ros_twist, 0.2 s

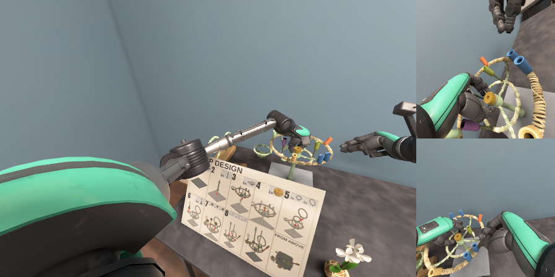R 701 78 283, 3 72 -70, 100 -4 0, 0, tips 14 41 124, 23 49 125, 6 50 125, -10 41 60, -21 40 54. L 725 225 202, 24 7 -97, -90 39 -19, 31, tips 15 -24 124, 24 -70 126, 7 -70 125, -10 -40 66, -21 -39 60. Base. Head 48 28. Camera 112 68 609, 53 66 -53, 74 -67 -9

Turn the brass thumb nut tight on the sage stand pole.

right_twist: {linear: {x: 0.000, y: 0.000, z: 0.000}, angular: {x: 0.00, y: 0.00, z: 0.00}}
right_gripper: {position: 0.000}
right_thumb: {thumb_x: 0.000, thumb_y: 0.000, thumb_z: 0.000}
right_index: {index_x: 0.000, index_y: 0.000, index_z: 0.000}
right_middle: {middle_x: 0.000, middle_y: 0.000, middle_z: 0.000}
right_ring: {ring_x: 0.000, ring_y: 0.000, ring_z: 0.000}
right_little: {little_x: 0.000, little_y: 0.000, little_z: 0.000}
left_twist: {linear: {x: 0.000, y: 0.000, z: -0.005}, angular: {x: 0.00, y: 0.00, z: -0.04}}
left_gripper: {position: 0.032}
left_thumb: {thumb_x: 0.000, thumb_y: 0.000, thumb_z: 0.000}
left_index: {index_x: 0.000, index_y: 0.000, index_z: 0.000}
left_middle: {middle_x: 0.000, middle_y: 0.000, middle_z: 0.000}
left_ring: {ring_x: 0.000, ring_y: 0.000, ring_z: 0.000}
left_little: {little_x: 0.000, little_y: 0.000, little_z: 0.000}
cmd_vel: {linear: {x: 0.000, y: 0.000}, angular: {z: 0.00}}
head: {pan: 0.00, tilt: 0.00}
